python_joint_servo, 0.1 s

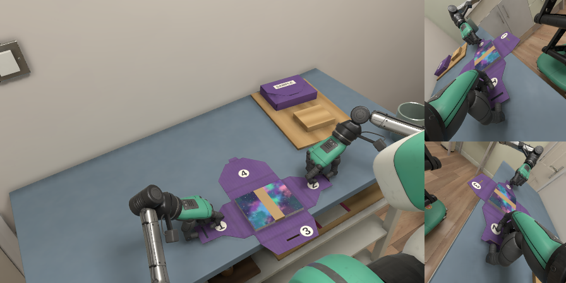R joints 55 46 -49 94 97 -74 -58, 491 -129 3, -1 9 -100, 0 100 9, 20, tips 17 22 107, 17 70 108, 6 43 74, -10 40 66, -21 39 60. L joints 38 42 -16 89 87 -95 -70, 491 245 5, 0 -9 -100, 1 100 -9, 20, tips 18 -22 108, 17 -70 107, 6 -44 74, -10 -40 66, -21 -39 60. Torso joints 218. Base. Camera -66 415 822, 70 -28 -66, -43 -90 -8
right.servo_j([0.956, 0.810, -0.850, 1.645, 1.688, -1.285, -1.009])
right.gripper.move(0.020)
right.move_thumb(0.017, 0.022, 0.107)
right.move_index(0.017, 0.070, 0.108)
right.move_middle(0.006, 0.043, 0.074)
right.move_ring(-0.010, 0.040, 0.066)
right.move_little(-0.021, 0.039, 0.060)
left.servo_j([0.662, 0.726, -0.282, 1.549, 1.526, -1.660, -1.230])
left.gripper.move(0.020)
left.move_thumb(0.018, -0.022, 0.108)
left.move_index(0.017, -0.070, 0.107)
left.move_middle(0.006, -0.044, 0.074)
left.move_ring(-0.010, -0.040, 0.066)
left.move_little(-0.021, -0.039, 0.060)
torso.move(0.218)
base.move(0.000, 0.000, 0.000)

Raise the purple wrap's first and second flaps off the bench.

right.servo_j([0.998, 0.800, -0.859, 1.671, 1.664, -1.319, -0.943])
right.gripper.move(0.018)
right.move_thumb(0.017, 0.024, 0.106)
left.servo_j([0.704, 0.727, -0.298, 1.585, 1.516, -1.689, -1.163])
left.gripper.move(0.018)
left.move_thumb(0.018, -0.024, 0.107)
